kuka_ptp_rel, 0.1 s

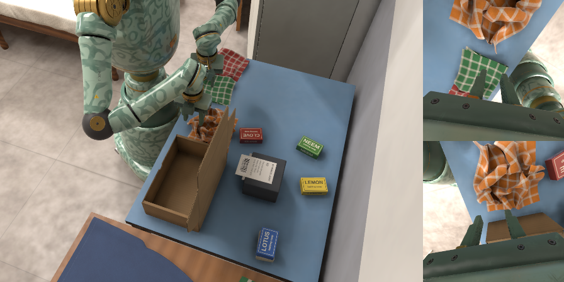R joints 24 52 -35 130 102 -131 11, 331 -264 101, -1 0 -100, 100 0 -1, 44. L joints 54 -4 -78 96 98 -134 65, 314 -91 95, -1 0 -100, -96 -26 1, 28. Torso joints 347. Base. Camera 638 -946 1063, -19 53 -83, 94 34 0

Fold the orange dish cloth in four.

R: PTP_REL {A1 -1.56, A2 -0.13, A3 0.99, A4 -0.87, A5 -1.85, A6 1.37, A7 -2.33}
L: PTP_REL {A1 -0.64, A2 -0.96, A3 0.17, A4 -1.95, A5 -2.19, A6 1.50, A7 0.99}
